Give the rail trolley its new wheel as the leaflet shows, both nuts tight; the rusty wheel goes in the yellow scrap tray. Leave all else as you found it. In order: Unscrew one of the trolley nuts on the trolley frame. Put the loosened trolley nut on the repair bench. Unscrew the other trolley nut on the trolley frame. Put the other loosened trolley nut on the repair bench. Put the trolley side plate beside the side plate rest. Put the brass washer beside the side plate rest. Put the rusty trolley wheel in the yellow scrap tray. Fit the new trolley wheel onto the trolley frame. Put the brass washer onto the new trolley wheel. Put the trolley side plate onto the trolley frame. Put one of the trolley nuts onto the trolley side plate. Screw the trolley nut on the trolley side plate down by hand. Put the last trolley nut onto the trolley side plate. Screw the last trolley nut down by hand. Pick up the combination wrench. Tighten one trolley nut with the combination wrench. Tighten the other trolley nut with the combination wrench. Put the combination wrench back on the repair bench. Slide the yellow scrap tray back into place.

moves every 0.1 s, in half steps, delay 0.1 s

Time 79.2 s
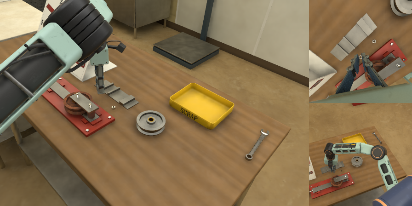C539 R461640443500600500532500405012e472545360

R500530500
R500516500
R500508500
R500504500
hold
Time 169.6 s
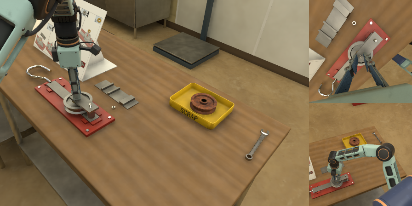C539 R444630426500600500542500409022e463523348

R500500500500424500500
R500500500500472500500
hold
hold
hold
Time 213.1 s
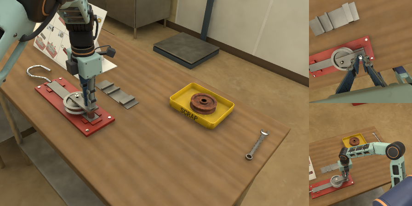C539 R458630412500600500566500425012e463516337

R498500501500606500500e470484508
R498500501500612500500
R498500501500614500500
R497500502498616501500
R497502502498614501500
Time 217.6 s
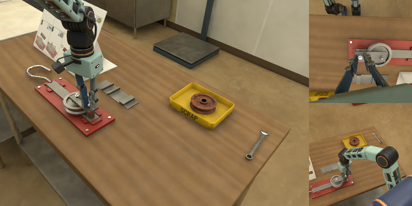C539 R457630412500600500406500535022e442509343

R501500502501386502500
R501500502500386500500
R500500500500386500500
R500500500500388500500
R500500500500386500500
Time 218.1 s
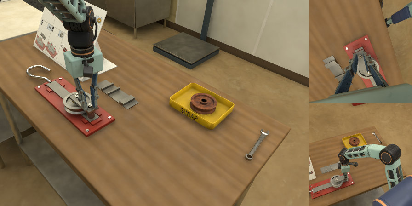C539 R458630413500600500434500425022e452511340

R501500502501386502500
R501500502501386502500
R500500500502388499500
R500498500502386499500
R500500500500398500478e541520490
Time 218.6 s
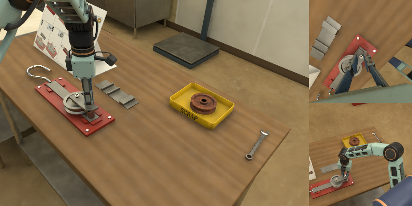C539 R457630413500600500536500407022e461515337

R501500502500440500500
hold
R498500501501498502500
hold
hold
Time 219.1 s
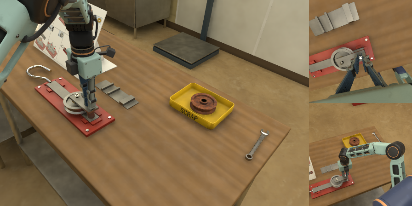C539 R458630413500600500568500427012e465517337

R498500501500512500500
R498500501500554500500
R497500499500594500500
R497502499500610500500
R496502500498614501500
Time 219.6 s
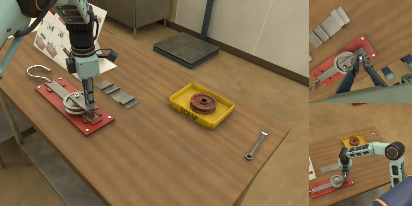C539 R458630412500600500526500403012e459514338

R497502502497616499500
R497502502497616499500
R497502502500614500500
R497502502500614500500
R497502502500616500500
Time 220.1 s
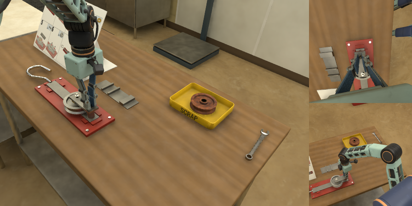C539 R458630412500600500426500432012e449510341

R497504502500616500500
R497504502500616500500
R497504502498616501500
R498504501498614501500
R498504501499614498500e477500509
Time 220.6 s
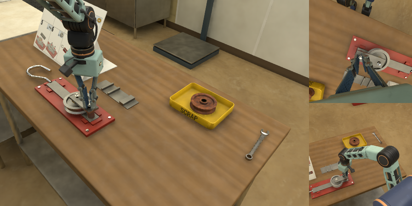C539 R458630412500600500406500535012e441508344

R498504501499616498500
R498504501500616500500
R498504501500616500500
R500504500500614500500
R500504500499614498500
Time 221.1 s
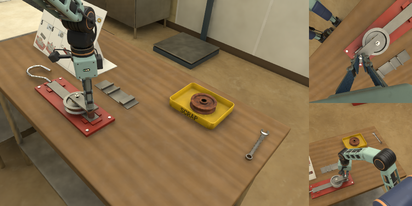C539 R458630413500600500477500597012e435508346

R499506498497614499500
R499506498497616499500
R499506498499616498500
R499506498499616498500
R499506498499604498500
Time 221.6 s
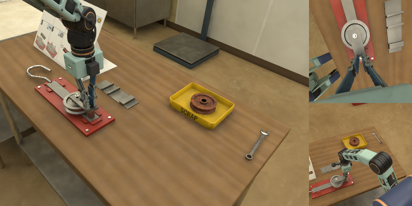C539 R458629413500600501582500557012e427508349

R498506497497562499500
hold
hold
R500500500500500500500
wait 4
R500500500500500500514
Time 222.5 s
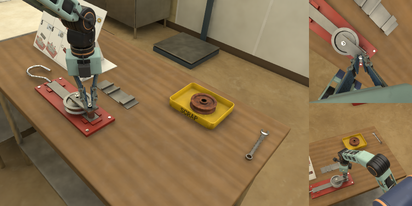C539 R458629413500600500598500522012e425508350

R500500500500500500510
hold
hold
R500502500500478500500
R499504498498434501500
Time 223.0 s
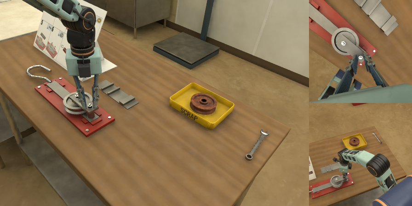C539 R458629413500600500596499528022e425508350

R498506497499398503500
R499506498501386502500
R497506499501386502500
R497504502499386503500
R501504502498384501500
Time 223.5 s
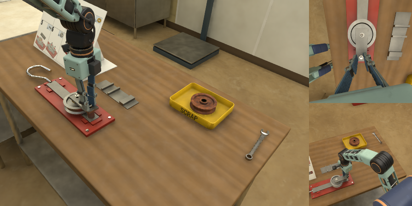C539 R457630412500600500535500594022e430508347

R500504500501386502500
R497504499501386502500
R501504502498386501500
R504504502498386501500
R503504501501386502500
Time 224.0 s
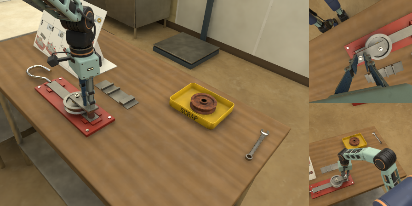C539 R457630413501600500433501574022e437508345

R499504498501386502500
R499504503501384502500
R502504503501386502500
R501502502501386502500
R499502503500386500500
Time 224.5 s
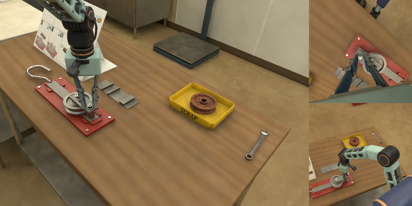C539 R458630412500600500403500475022e444509343

R499502503500386500500
R499502503501386502500e540512489
R500502500501386502500
R502502499501388502500
R500502500500388500500
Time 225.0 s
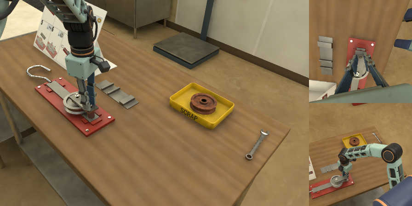C539 R457630413500600500478500402022e453512340

R503500501500386500500
R501500502501386502500
R500500500501408502478
R500500500502454499500
hold
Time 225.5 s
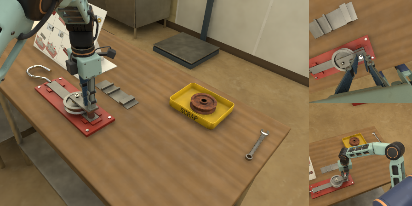C539 R458630413500600500566500425016e463516337

hold
hold
hold
R498500501500520500500
R498500501500564500500
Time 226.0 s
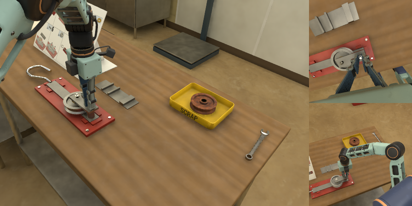C539 R458630412500600500563500422012e462516337

R498500501500598500500
R498502501498608501500
R498502501498610501500
R498502501500610500500
R498502501500610500500
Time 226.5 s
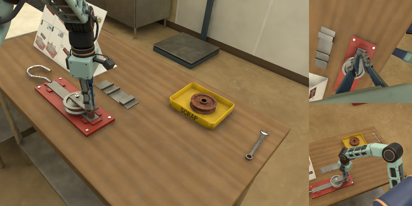C539 R458630412500600500469500405012e453512340

R498502501500610500500
R498502501497612499500
R498504501497608499500
R498504501500608500500e479496508
R498504501500610500500
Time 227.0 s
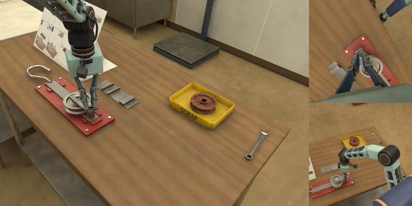C539 R458630413500600500402500479012e445509342

R498504501500610500500
R498504501499610498500
R498504501499608498500
R497504499500610500500
R497504499500610500500
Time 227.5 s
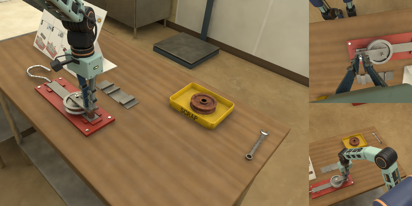C539 R458630413500600500426500567012e439508344

R497504499498608501500
R497506499498608501500
R497506499497610499500
R497506499499610498500
R499506498499608498500
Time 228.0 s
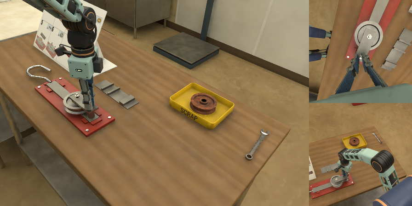C539 R458630413500600500531500595012e431508348

R499506498500596500500
R499506498498570501500
R499506498498548501500
R499506498498538501500
R499506498500532500500
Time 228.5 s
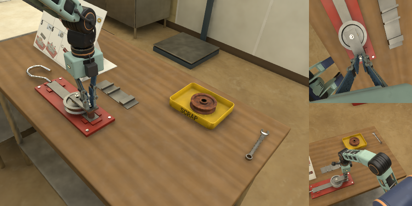C539 R458630413500600501579500561012e427508349

R499506498497528499500
R499506498498524501500
R499506498500522500500
R498506497500518500500
R499506498498510501500
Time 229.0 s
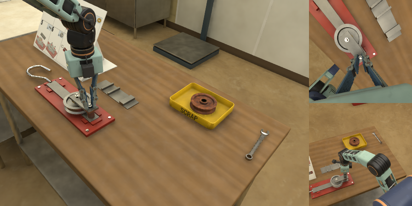C539 R458630413500600501592499540012e425508349

hold
hold
R498506497498510501500
R498506497498520501500
R498506497498522501500
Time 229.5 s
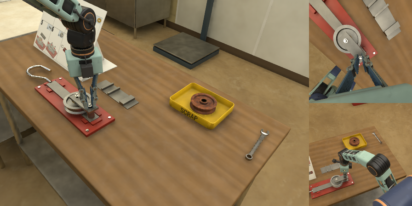C539 R458630413500600500594500535012e425508350

R498506497498522501500
hold
hold
R498506497500502500500
hold
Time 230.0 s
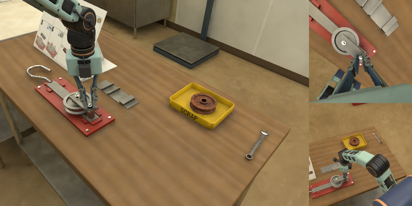C539 R458630413500600501597499524012e424509350

hold
R500500500500500500500
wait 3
R500500500500500500515
R500500500500500500513
hold
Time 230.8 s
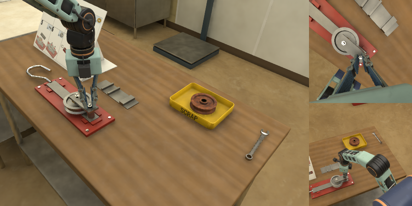C539 R458630413501600501597499524015e424508350

hold
hold
R499494498498500501500
R501482497498502501516
R520470495502504499500
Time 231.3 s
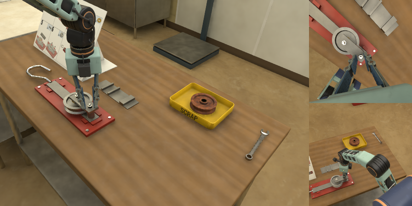C539 R458628413500600500597500524025e424508350

R544466493506508494500
R575476489511514491500
R591492486514518492500
R604500484516520491500
R605500485517518490500
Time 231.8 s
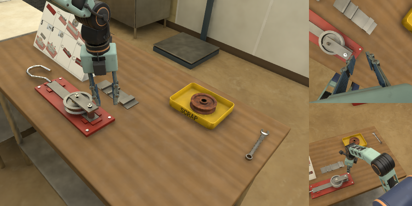C539 R478623409508599510599491509041e428506344

R605500485519518489500
R604500484519520489500
R604500484518520492500
R602500485518518492500
R603500486518518492500
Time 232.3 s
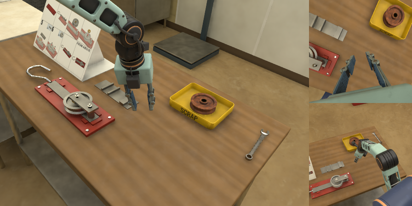C539 R504623405518596523598484491042e435506342

R605500485521518492500
R605500485521518492500
R604498484522518494500
R602498485522518494500
R603498486522518494500
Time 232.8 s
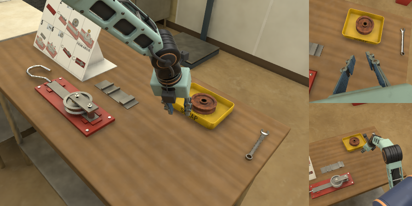C539 R536622400530588538593481469041e453511338

R603500486523516496500
R605500485523516496500
R604498484523516496500
R603496486525516495500
R605496485526516497500
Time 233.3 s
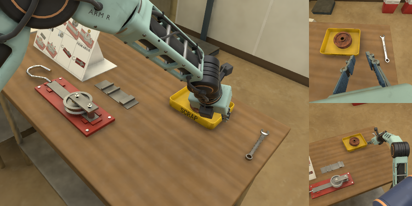C539 R565622395540577549586486451041e472519329

R605498485526514497500
R601498487526514497500e569556451
R599502487525514499500e564560456
R584512488522510499500e556562465
R565530492518508499500e548562472
